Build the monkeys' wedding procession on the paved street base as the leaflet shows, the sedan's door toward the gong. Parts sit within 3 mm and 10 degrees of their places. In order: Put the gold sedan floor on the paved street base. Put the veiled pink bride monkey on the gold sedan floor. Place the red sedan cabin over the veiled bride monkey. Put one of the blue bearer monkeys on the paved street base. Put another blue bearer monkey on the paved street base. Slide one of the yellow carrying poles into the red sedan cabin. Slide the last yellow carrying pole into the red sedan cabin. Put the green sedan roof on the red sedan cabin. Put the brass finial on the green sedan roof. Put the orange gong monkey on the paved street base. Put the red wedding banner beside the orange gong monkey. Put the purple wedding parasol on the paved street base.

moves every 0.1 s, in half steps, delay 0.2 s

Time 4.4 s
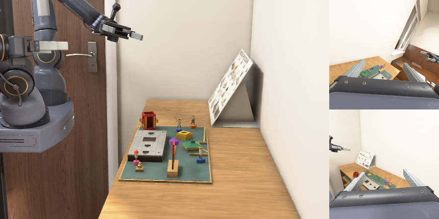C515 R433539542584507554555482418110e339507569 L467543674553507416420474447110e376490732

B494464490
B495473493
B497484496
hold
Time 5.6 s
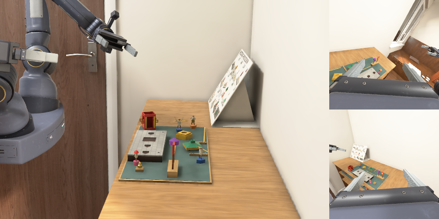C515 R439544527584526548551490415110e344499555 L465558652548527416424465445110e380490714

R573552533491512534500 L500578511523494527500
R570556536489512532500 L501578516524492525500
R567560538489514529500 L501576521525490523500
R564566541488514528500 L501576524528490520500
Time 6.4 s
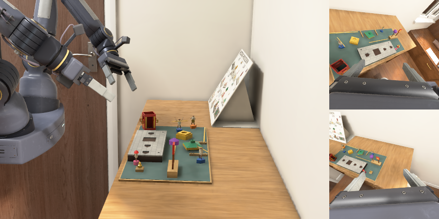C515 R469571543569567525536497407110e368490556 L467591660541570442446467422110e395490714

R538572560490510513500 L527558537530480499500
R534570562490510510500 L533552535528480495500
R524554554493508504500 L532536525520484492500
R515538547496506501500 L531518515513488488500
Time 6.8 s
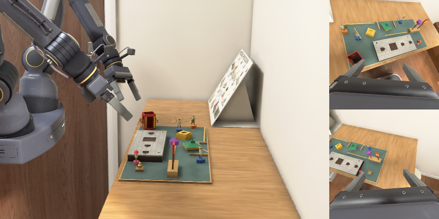C515 R479587556563576514529493404110e384490556 L473604668547581465459486410110e407493714

R508532540 L531508509509490486500
R508530540500504500500 L530506505506490486500
R506528536 L526504498503492486500
R502524537501502499500 L523498492500496486500
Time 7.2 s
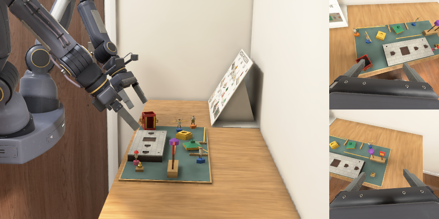C515 R482595565563577510525492404110e393491556 L480608670557579476466496406110e416500721

R501520535 L521496491500498486500
R503518535502502496500 L520496492500496486500
R503522547504502496500 L516496493499496490500
R501528565509502495500 L509496495
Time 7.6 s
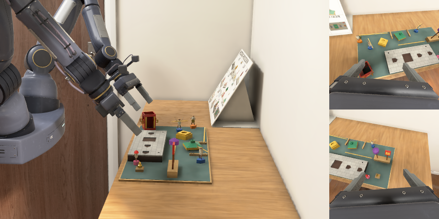C515 R483601573564576509523492403110e400495550 L485607669565572478468500405110e422505725

R498526576510502493500
R494518569511502492500 L500500500499500499500
R495510549510502493500
R495506527
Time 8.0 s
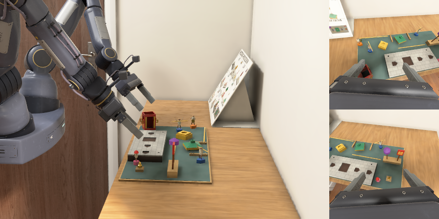C515 R483606587568572513521498402110e411502544 L487607668567571478469500405110e424506725

L497498500
hold
hold
hold
hold
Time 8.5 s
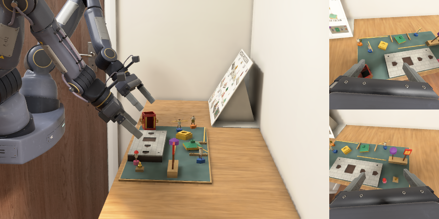C515 R483607591569571515521500402110e414504543 L487607668567571478469500405110e424506726

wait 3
R497498500 L497498500
hold
hold
R497498500
hold
L500498500501498499460
L513502493500488494460
L527510485497478489460
L534512481496470484460
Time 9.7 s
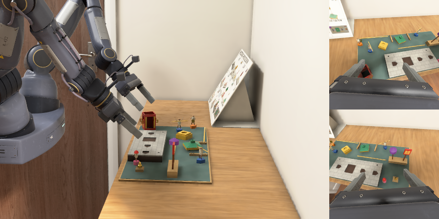C515 R482607591569571515521500402110e413503543 L487607668568570479471500404109e426507725

L533510482498468483473
L529508486499468484500
L527508488500466486500
L526508489500464489500
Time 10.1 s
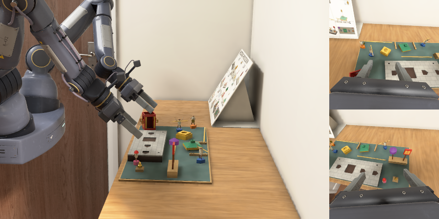C515 R482607591569571514521500402110e413503543 L495610664578562494492500400060e442518719

L524508491502464490500
R499498501 L523508489502464493500
L521510491502464496500e541540447
L521510491500464497500e535538453
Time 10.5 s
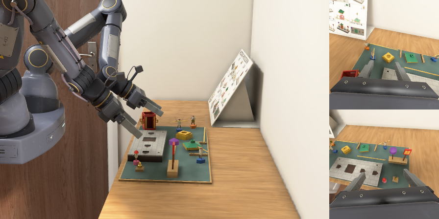C515 R482607591569571514521500402110e413503543 L501612661582555516519500402060e454526707

L520512489499464501500
L519512488497464506500
L520512486497466508500
L519514488494466508500
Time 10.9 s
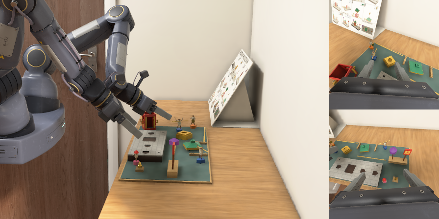C515 R482607591569571514521500402110e413503543 L506615659574555538545500411060e460534697

L519516488493466510500
L522518485490468510500
L524520485488468511500
L526522492490472510500
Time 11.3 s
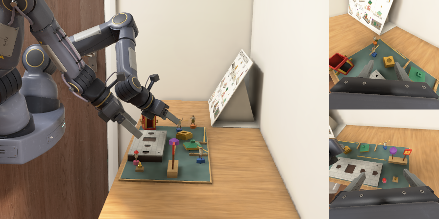C515 R482607591569571514521500402110e413503543 L510618656558562553567501426060e464541689

L527526496490478507500
L518518499494488503500
L506506500
hold
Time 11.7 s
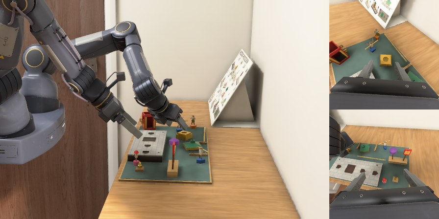C515 R482607591569571515521500402110e413503543 L516624654543570558580501440060e466547685

hold
hold
hold
hold
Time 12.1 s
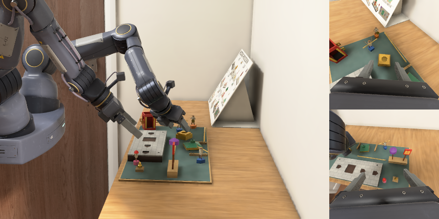C515 R482607591569571515521500402110e413503543 L517624654543570558580500440060e466547685

L505508509
L512520519
L515524522499498501500
L514520520
L511516517499500499500
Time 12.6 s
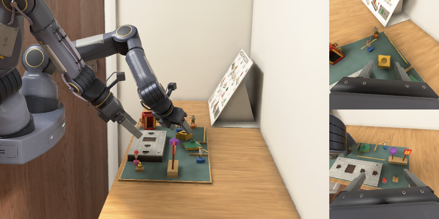C515 R482607591569571515521500402110e413503543 L519628657542570558580501441060e467549686

L508514514
L505512511
L504510510
hold
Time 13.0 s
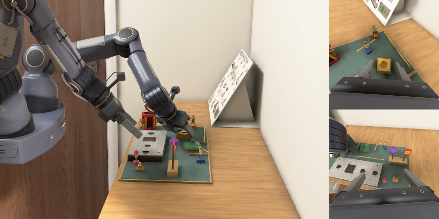C515 R482607591569571515521500402110e413503543 L521631660542570557581500441060e467551688

hold
L497498500500500500495
hold
L499498501
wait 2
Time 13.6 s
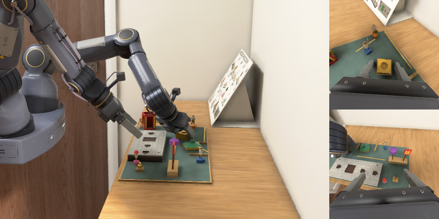C515 R482607591569571515521500402110e413503543 L522632660542570557581500441060e467552688

L499498501500500500495
hold
L497498500500500500495
hold
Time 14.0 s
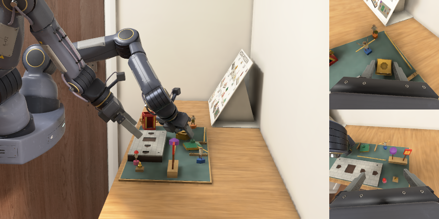C515 R482607591569571515521500402110e413503543 L522632660542570557581500441050e467552688

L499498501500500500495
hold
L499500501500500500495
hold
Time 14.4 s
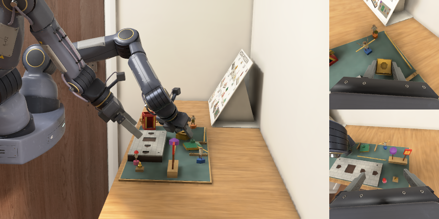C515 R482607591569571515521500402110e413503543 L522632660542570558581500441043e467552688

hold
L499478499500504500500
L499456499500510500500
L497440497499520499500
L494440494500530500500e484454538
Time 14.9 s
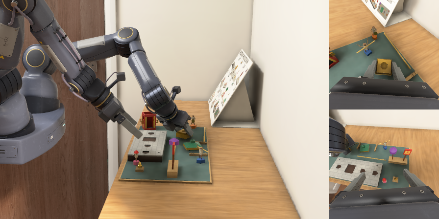C515 R483607591569571515521500402110e413503543 L522627660544570556578500438043e466548689

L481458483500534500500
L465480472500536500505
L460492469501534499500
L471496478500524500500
